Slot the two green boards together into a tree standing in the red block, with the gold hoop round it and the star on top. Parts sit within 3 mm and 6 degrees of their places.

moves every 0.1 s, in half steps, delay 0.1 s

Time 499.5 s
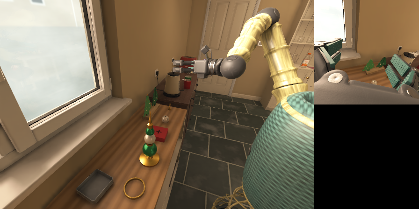C529 R530540425429517568570514570112e642488473

hold
R494508513
R487522533498502498500
R480538558495510493500
R474550573490516486500
R469554578484522482500
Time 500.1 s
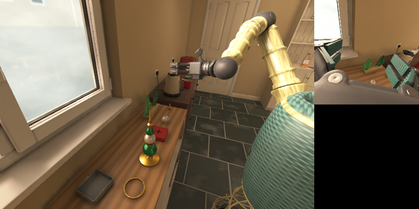C529 R526547436434524572575513565112e640493478

R471552579480526481500
R473552579478528481500
R471552577478526483500
R471552577478526485500
R471552577478526485500
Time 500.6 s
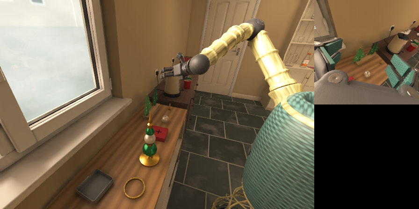C529 R518562458459548578590510542112e633501485

R473552577476526485500
R471552577476526487460
R471550579475526490460
R471552577473526490460
R471552577473526492460
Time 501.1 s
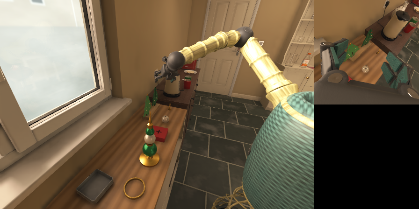C529 R510576479484569570598505517073e625512491

R471552577473526494467e474556529
R471552577474524496500
R471554579474524498500
R469552578472526500500
R469552577472526500500
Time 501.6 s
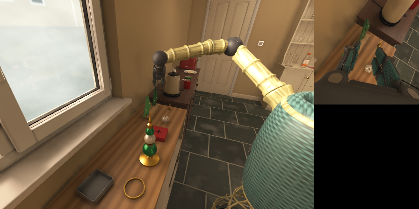C529 R502590500502586551600502491040e617527498

R471556575473524502500
R471558575473524504500
R474556571477522505500
R477554565483516504500
R483548550489510505500
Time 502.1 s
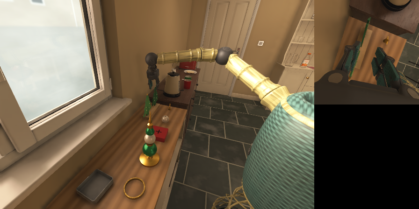C529 R495606520509595528596499471040e610542501

R490538531
R496522514
R497506504
hold
hold
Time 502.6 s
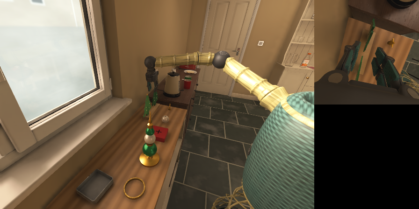C529 R494611525508596526595500469040e609546502

hold
R500500498
hold
R501498496
hold
hold
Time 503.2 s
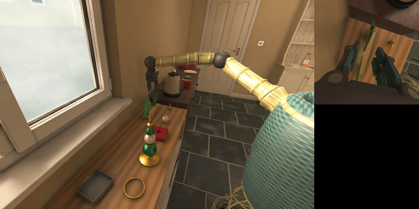C529 R494611525508596527595501469040e609546502

R500504502
R505528509
R510558517
R511578524498502498500e502540514
R509580523e500544514
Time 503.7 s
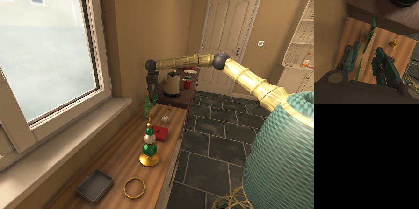C529 R495622528509596526595500468040e609551504

R506564517e500538512
R505542509e503520506
R502520502e502508502
hold
hold
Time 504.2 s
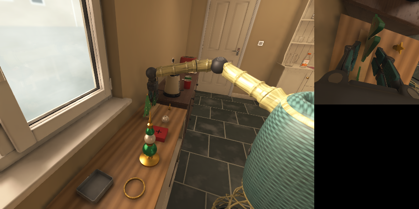C529 R496632531509596526595499468040e609557506

R500498500500500500460
hold
hold
hold
hold
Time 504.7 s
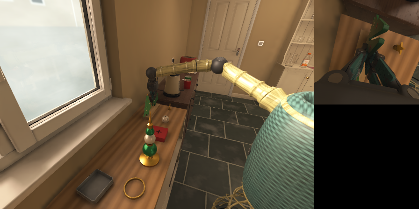C529 R496632531509596526595499468005e609557506

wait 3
R500478498
R500456498
R501434496
R500426488
R501424464
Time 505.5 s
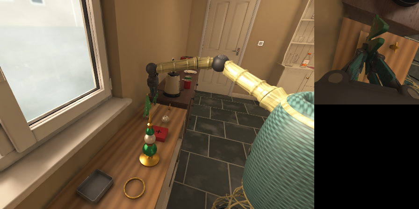C529 R496620530509596526595500468005e610551505

R505430436
R508446412
R508464398500498500500
R509482392e503478492
R509492390e497484492
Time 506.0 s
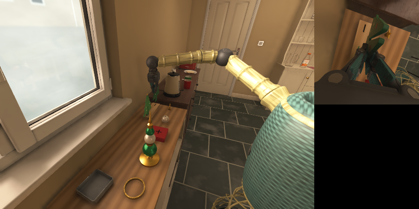C529 R498608507508596527595501469005e613541502

R509498388e491484489
R509502388e488484486
R509504388e484486486
R509506388
R509508388498498500500
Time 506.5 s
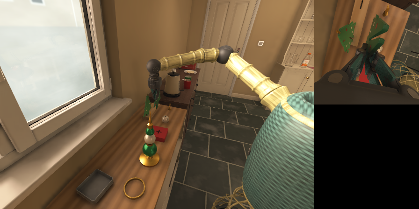C529 R501608477508596527595500469005e610536499

R509508388
R509510390
R509512390e463492473
R509516392e461496472
R508520396500498498500e458498470
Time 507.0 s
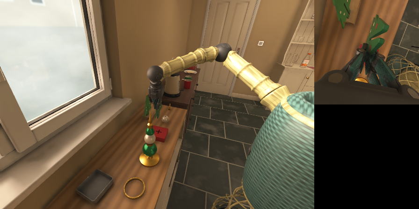C529 R503611448508596526595500470005e601533492

R508526412
R505532434
R503534464
R501532490
R500518500
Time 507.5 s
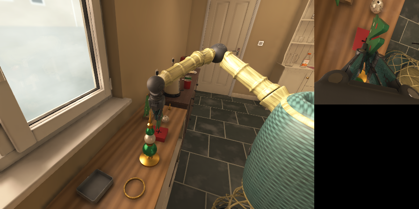C529 R504619433508596527596500471005e594535487

hold
R500498498
hold
hold
R500504500
R500508498
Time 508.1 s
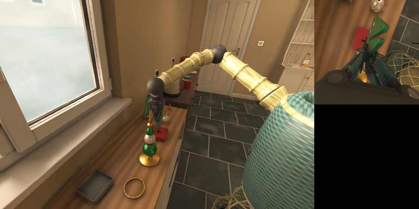C529 R504620433508596526596500471005e594535487

R498512498
R498512498
R498510500
R500510500
R500510498
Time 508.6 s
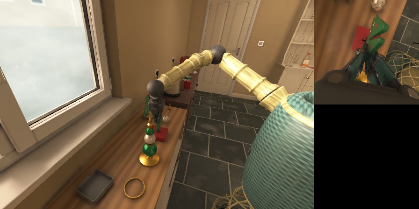C529 R504623433508596526596500471005e593536487

R498512498
R498512500
R500512500
R502510500
R502510500
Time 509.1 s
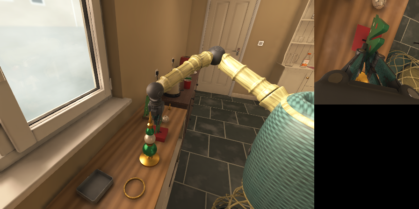C529 R504626433508596526596500471005e592538487

R500510500
R500510500
R500510498
R500510498
R500510498
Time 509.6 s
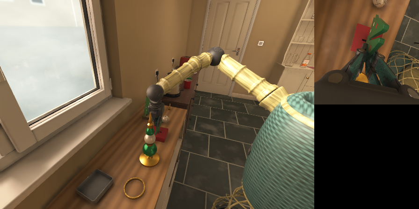C529 R504629433508596527596500471005e591539487

R500510500
hold
R500500500
hold
hold
